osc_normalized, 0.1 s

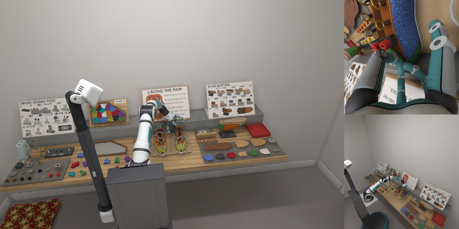R 728 -274 119, -2 -54 -84, 98 17 -14, 1, tips 0 -8 132, 89 -29 145, 6 7 132, -6 6 133, -89 -29 145. Base. Camera -838 -131 1203, 85 -6 -53, -10 -99 -5

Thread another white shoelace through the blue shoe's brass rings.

[0.000, 0.000, 0.000, 0.000, 0.000, 0.000, 0.99, 0.000, -0.013, 0.006, 0.000, 0.000, 0.000, 0.013, 0.019, 0.012, -0.012, 0.013, 0.012, 0.000, 0.000, 0.000, 0.000, 0.000, 0.000]
